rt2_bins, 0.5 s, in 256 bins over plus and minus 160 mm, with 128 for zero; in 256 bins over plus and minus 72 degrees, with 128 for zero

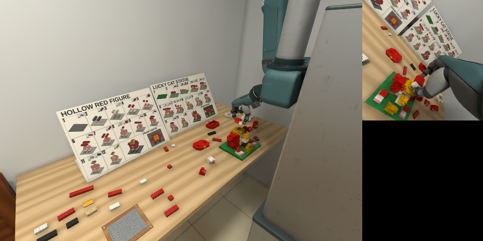R 156 375 163, 14 1 -99, 9 100 3, 19, tips 15 22 125, 15 68 126, 6 45 63. Base. Camera -499 41 533, 59 66 -47, 73 -68 -3

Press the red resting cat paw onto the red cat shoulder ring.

0 128 128 128 128 128 128 245 128 128 128 128 128 128 128 128 128 200 128 128
